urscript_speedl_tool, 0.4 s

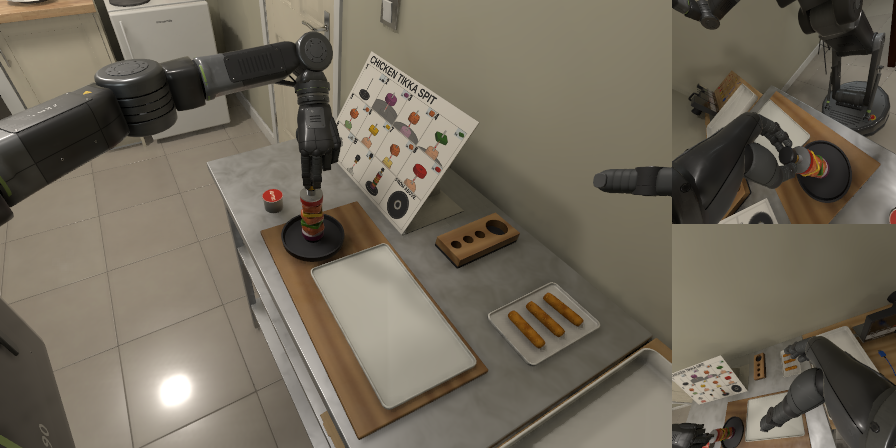R 239 171 207, -26 57 78, 95 29 10, 96, tips 15 -12 123, 21 106 124, 4 106 125, -13 107 122, -28 104 102. L -42 480 627, 1 100 0, -15 0 99, 23, tips 16 -27 125, 24 -65 126, 6 -66 125, -10 -43 56, -22 -41 51. Camera 675, 1 70 72, 100 -2 0

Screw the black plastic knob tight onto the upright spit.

speedl(in_tool([0.000, 0.001, 0.000, 0.00, 0.00, 0.00]), a=5) # right
rq_move(0) # right
set_thumb([0.000, 0.000, 0.000]) # right
set_index([0.000, 0.000, 0.000]) # right
set_middle([0.000, 0.000, 0.000]) # right
set_ring([0.000, 0.000, 0.000]) # right
set_little([0.000, 0.000, 0.000]) # right
speedl(in_tool([0.000, 0.001, 0.002, -0.01, 0.00, -0.73]), a=5) # left
rq_move(184) # left
set_thumb([0.002, 0.032, 0.008]) # left
set_index([0.004, -0.023, 0.004]) # left
set_middle([0.000, -0.019, 0.006]) # left
set_ring([0.000, 0.000, 0.000]) # left
set_little([0.000, 0.000, 0.000]) # left
